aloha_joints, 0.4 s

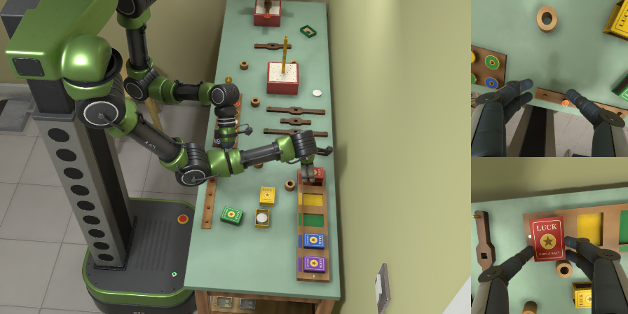R joints -16 27 72 36 -79 102, 647 -2 824, 17 -1 -98, -1 -100 1, 43, tips 0 -31 146, 12 29 146, -12 29 146. L joints -24 -11 123 32 -87 129, 366 32 842, 0 0 -100, 17 -98 0, 52, tips 0 35 145, 12 -34 147, -12 -34 147. Torso joints 610. Base. Camera 481 -1127 2259, -5 63 -77, 100 7 0
[-0.414, -0.194, 2.138, 0.565, -1.516, 2.254, 0.41, 0.000, 0.035, 0.145, 0.012, -0.034, 0.147, -0.012, -0.034, 0.147, -0.277, 0.466, 1.249, 0.627, -1.373, 1.772, 0.34, 0.000, -0.031, 0.146, 0.012, 0.029, 0.146, -0.012, 0.029, 0.146, 0.610, 0.000, 0.000, 0.000]

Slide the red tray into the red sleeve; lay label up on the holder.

[-0.414, -0.194, 2.138, 0.565, -1.516, 2.254, 0.41, 0.000, 0.035, 0.145, 0.012, -0.034, 0.147, -0.012, -0.034, 0.147, -0.279, 0.457, 1.197, 0.633, -1.310, 1.727, 0.23, 0.000, -0.021, 0.144, 0.012, 0.021, 0.145, -0.012, 0.022, 0.145, 0.610, 0.000, 0.000, 0.000]
